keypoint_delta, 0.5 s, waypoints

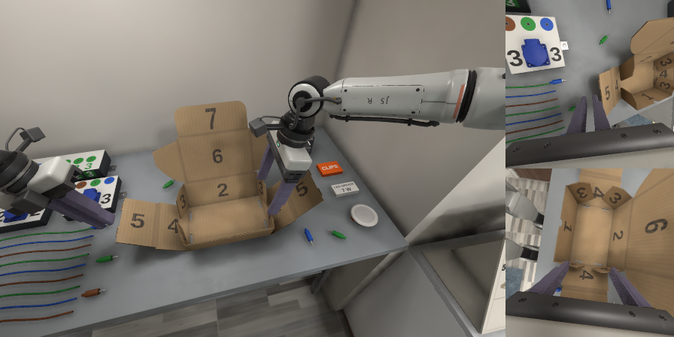R 37 452 358, -24 97 -4, -21 -1 98, 99. L -331 449 275, 36 93 8, 91 -37 20, 14. Base. Camera 545, 0 72 70, 100 0 0

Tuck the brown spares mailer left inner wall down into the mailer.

R499507500504500492501503501 L530515510500500500500500500 B500500500
